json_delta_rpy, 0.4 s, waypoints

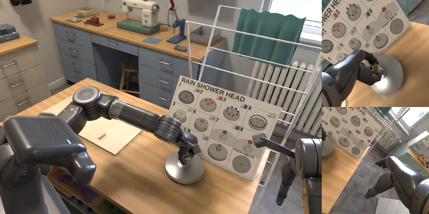R 556 -277 255, 0 0 -100, 97 24 0, 96, tips 15 -12 123, 21 106 124, 4 106 125, -13 107 122, -28 104 102. L 569 45 76, 1 0 -100, -100 -7 -1, 31, tips 16 -23 124, 24 -68 125, 6 -70 125, -10 -40 63, -21 -39 57. Base. Camera 61 -323 748, 57 58 -58, 73 -68 3

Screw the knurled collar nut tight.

{"right": {"position": {"x": 1.2, "y": 0.6, "z": -0.5}, "rotation": {"roll": -0.1, "pitch": 0.2, "yaw": -0.2}}, "left": {"position": {"x": 0.1, "y": 0.6, "z": -7.4}, "rotation": {"roll": -0.2, "pitch": 0.1, "yaw": -43.7}, "grip": 0.17, "thumb": {"thumb_x": 1.7, "thumb_y": -22.5, "thumb_z": -6.6}, "index": {"index_x": -1.5, "index_y": 10.3, "index_z": -2.9}, "middle": {"middle_x": -0.2, "middle_y": 9.5, "middle_z": -3.4}, "ring": {"ring_x": 0.1, "ring_y": 0.0, "ring_z": -4.7}, "little": {"little_x": 0.3, "little_y": -0.5, "little_z": -3.6}}, "base": {"forward": -0.1, "left": -0.1, "turn_left": 0.0}}
